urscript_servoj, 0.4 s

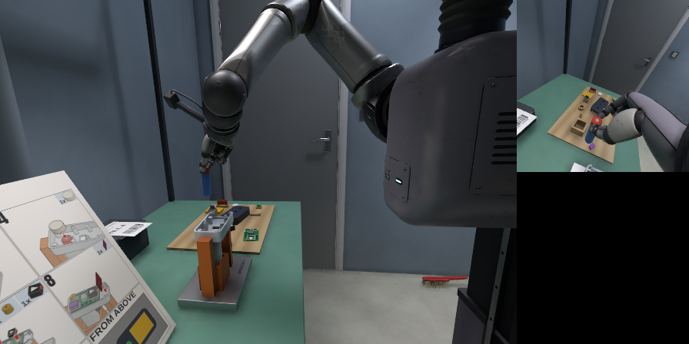R joints 148 17 37 122 97 83 5, 457 -152 229, 50 -11 -86, -14 -99 4, 4, tips 13 29 104, 13 54 105, 6 38 53, -9 36 47. Torso joints 808. Base. Camera 260 361 329, 15 -97 -21, -99 -15 -4
servoj([2.5771, 0.3017, 0.6453, 2.1310, 1.6948, 1.4495, 0.0825])
rq_move(242)
set_thumb([0.013, 0.029, 0.104])
set_index([0.013, 0.054, 0.105])
set_middle([0.006, 0.038, 0.053])
set_ring([-0.009, 0.036, 0.047])
set_torso([0.808])
set_base([0.000, 0.000, 0.0000])

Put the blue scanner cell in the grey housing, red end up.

servoj([2.5515, 0.1054, 0.8626, 2.1808, 1.7722, 1.4532, 0.1860])
rq_move(255)
set_thumb([0.014, 0.041, 0.100])
set_index([0.015, 0.042, 0.101])
